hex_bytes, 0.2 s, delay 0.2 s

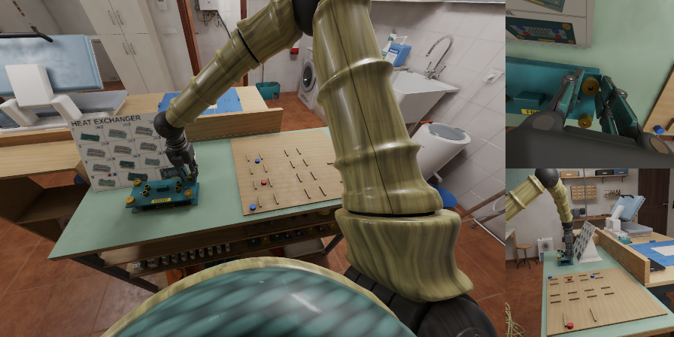R -260 513 465, 0 100 0, 100 0 -1, 31. Base. Head -19 46. Camera 598, 0 72 70, 100 0 0

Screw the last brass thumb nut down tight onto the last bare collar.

8008008007FB80A2D1B9B800800800800800
